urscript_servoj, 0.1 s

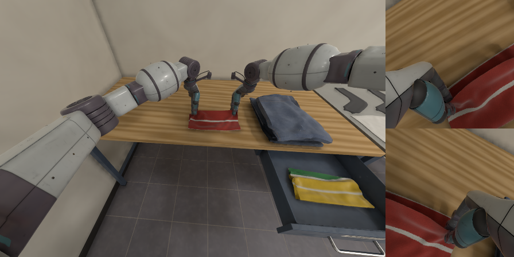R joints -47 147 60 74 104 -58 40, 867 -182 855, -43 12 -89, 90 1 -44, 0, tips 19 50 154, 30 63 155, 4 61 155. L joints 105 22 -70 68 70 -91 45, 852 46 851, -54 -7 -84, -84 0 54, 0, tips 21 -49 152, 25 -66 154, 6 -63 153. Torso joints 376. Base. Head 5 45. Camera 236 7 1328, 70 6 -71, 9 -100 0
servoj([-0.8286, 2.5623, 1.0556, 1.2933, 1.8145, -1.0129, 0.6988]) # right
rq_move(255) # right
set_thumb([0.019, 0.050, 0.154]) # right
set_index([0.030, 0.063, 0.155]) # right
set_middle([0.004, 0.061, 0.155]) # right
servoj([1.8384, 0.3758, -1.2281, 1.1875, 1.2210, -1.5919, 0.7859]) # left
rq_move(255) # left
set_thumb([0.021, -0.049, 0.152]) # left
set_index([0.025, -0.066, 0.154]) # left
set_middle([0.006, -0.063, 0.153]) # left
set_torso([0.376])
set_base([0.000, 0.000, 0.0000])
set_head([0.0875, 0.7855])

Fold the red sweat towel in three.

servoj([-0.8315, 2.5658, 1.0567, 1.2856, 1.8166, -1.0136, 0.6946]) # right
set_thumb([0.025, 0.083, 0.140]) # right
set_index([0.028, 0.040, 0.145]) # right
set_middle([0.006, 0.051, 0.150]) # right
servoj([1.8399, 0.3705, -1.2280, 1.1778, 1.2204, -1.5914, 0.7818]) # left
rq_move(254) # left
set_thumb([0.025, -0.076, 0.141]) # left
set_index([0.028, -0.046, 0.146]) # left
set_middle([0.007, -0.055, 0.149]) # left
set_base([0.000, 0.000, -0.0002])
